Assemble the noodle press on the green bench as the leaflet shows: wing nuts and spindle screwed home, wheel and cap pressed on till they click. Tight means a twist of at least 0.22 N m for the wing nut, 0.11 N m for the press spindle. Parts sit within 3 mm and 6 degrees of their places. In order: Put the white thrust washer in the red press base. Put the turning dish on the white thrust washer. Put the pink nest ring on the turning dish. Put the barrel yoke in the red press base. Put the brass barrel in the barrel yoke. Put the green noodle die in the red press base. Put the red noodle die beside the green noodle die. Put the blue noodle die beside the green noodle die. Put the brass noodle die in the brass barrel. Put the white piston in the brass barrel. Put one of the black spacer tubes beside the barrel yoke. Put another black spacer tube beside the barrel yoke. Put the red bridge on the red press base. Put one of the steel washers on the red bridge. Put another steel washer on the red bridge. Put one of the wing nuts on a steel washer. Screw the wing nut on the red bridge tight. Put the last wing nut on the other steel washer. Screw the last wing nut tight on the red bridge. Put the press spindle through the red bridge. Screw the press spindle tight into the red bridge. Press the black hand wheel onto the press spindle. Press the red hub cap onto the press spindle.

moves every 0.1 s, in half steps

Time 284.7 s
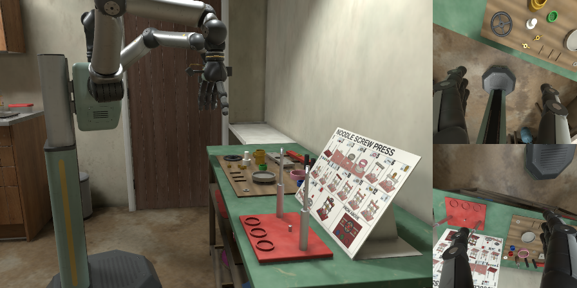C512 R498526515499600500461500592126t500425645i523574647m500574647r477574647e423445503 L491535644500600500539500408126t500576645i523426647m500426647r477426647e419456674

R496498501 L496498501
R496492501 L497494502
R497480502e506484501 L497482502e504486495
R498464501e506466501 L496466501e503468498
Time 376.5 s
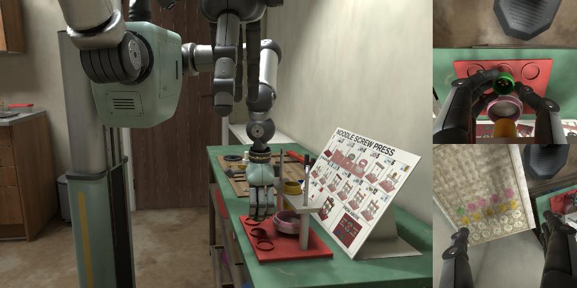C512 R503504351499600500516500599126t500425645i523574647m500574647r477574647e434423382 L528593461500600501497499600035t500524645i523481646m500473647r477483645e540486524

L498526501
hold
L498502504t500494499
hold
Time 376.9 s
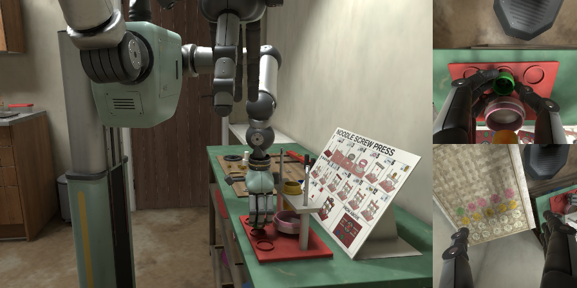C512 R503504351499600501516500599126t500425645i523574647m500574647r477574647e434423382 L528597461500600500497500600035t500525645i523481646m500473647r477483645e540489524

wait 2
L498498501m500509498
Lt500494498r500499500
L498498504t500495498i500499500
hold
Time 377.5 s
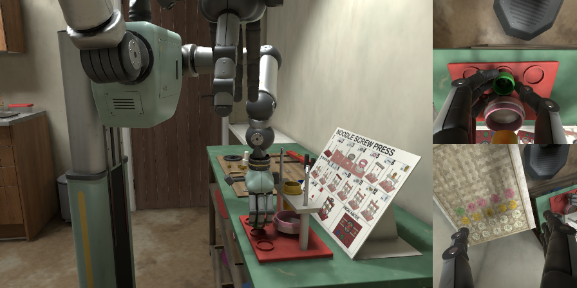C512 R503504351499600501516500599126t500425645i523574647m500574647r477574647e434423382 L528597461500600500497500600035t500525645i523481646m500473647r477482645e540489524

Lm500510498
Lt500493498i500501500m500511498r500501500
Lt500491498i500502500m500512497r500502500
Lt500490497
L498498501
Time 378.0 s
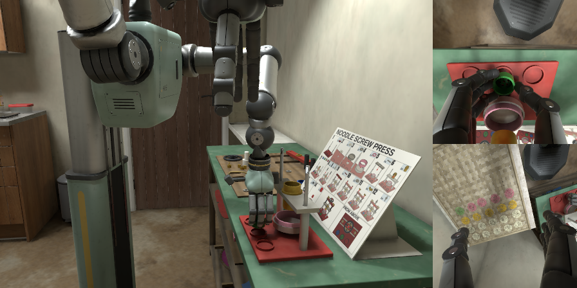C512 R503504351499600501516500599126t500425645i523574647m500574647r477574647e434423382 L528597461500600500497500600034t500525645i523482646m500473647r477483645e540489524

Lt500492498m500510498
Lt500493499
Lt500494499i500499500r500499500
Lm500510498
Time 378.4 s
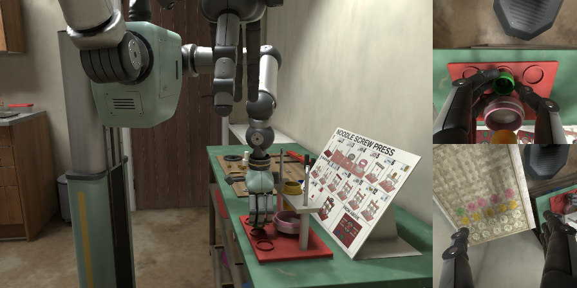C512 R503504351499600501516500599126t500425645i523574647m500574647r477574647e434423382 L528597461500600500497500600035t500525645i523482646m500472647r477483645e540489524

Lt500495499m500509498
L498502501497500500500t500496499i500499500r500499500
L498506501493500500500i500499500
L500508503490500503500t500496499r500499501
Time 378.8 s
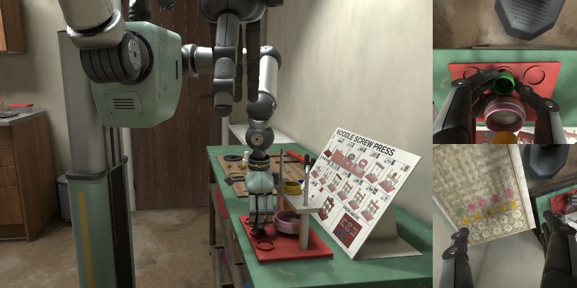C512 R503504351499600501516500599126t500425645i523574647m500574647r477574647e434423382 L528598461500600498497502600035t500525645i523480646m500472648r477482645e541490526

L501508504488500501500
L500508503488500501500m500510497
L497510502488500501500
L498510501491500502500m500508498
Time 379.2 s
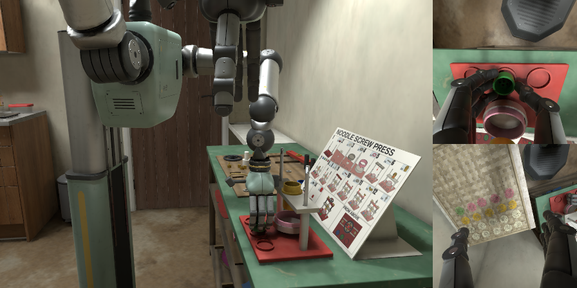C512 R503504351499600501516500599126t500425645i523574647m500574647r477574647e434423382 L528600461499599489497511599035t500526645i523480646m500473647r477481646e543492532

L498510501m500508498
L500508503
L498504504t500494498m500509498r500501499
L498500507
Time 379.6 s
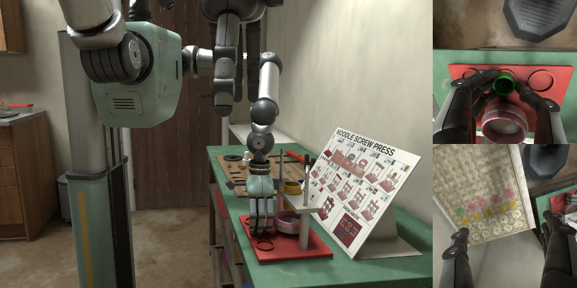C512 R503504351499600501516500599126t500425645i523574647m500574647r477574647e434423382 L528602461498599488497512599035t500526645i523480646m500473647r477481646e543494533

L498500507503500500500
L498502501507500500500t500493498i500501500m500510498
L499506498514500499500t500493498
L498504497513500500500t500492498m500511497r500501500
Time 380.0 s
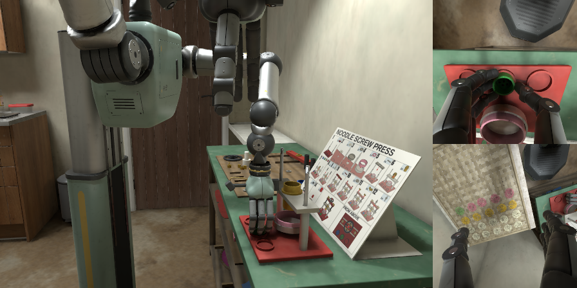C512 R503504351499600500516500599126t500425645i523574647m500574647r477574647e434423382 L528603461498600492497508600035t500525645i523480646m500473647r477482645e542494529

L499500498507500500500
Lt500493498
hold
hold
